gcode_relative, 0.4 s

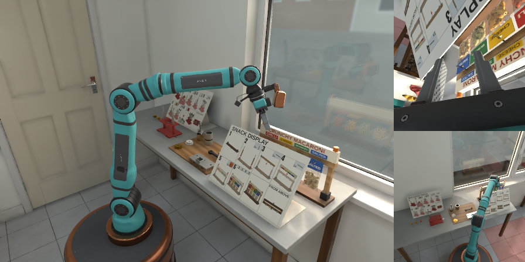R 688 -325 327, 26 -31 -91, 43 88 -18, 37. Base. Camera 98 -1203 779, 27 87 -42, 95 -31 -2

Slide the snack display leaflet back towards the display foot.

G91 G1 X2.2 Y-13.2 Z10.3 A3.1 B-2.0 C16.5 S37.5
